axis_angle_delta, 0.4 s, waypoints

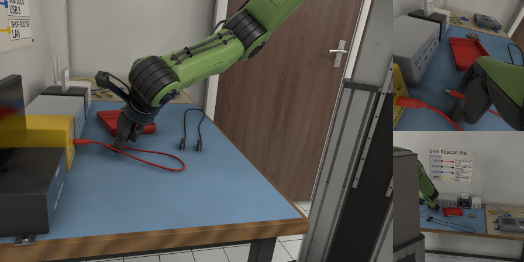R 311 -569 6, 15 -33 -93, -88 -47 2, 13, tips 17 27 106, 17 66 108, 6 44 74, -10 40 66. Base. Camera 789 -174 268, -87 -37 -33, -42 90 10

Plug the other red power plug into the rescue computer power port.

position: 0.0 0.0 -0.8; rotation: -0.03 -0.98 -0.21 0.3; gripper: 1.2; thumb: -0.1 0.0 0.0; index: 0.0 0.2 -0.1; middle: 0.0 0.0 0.0; ring: 0.0 0.0 0.0
base: 0.0 0.0 0.0
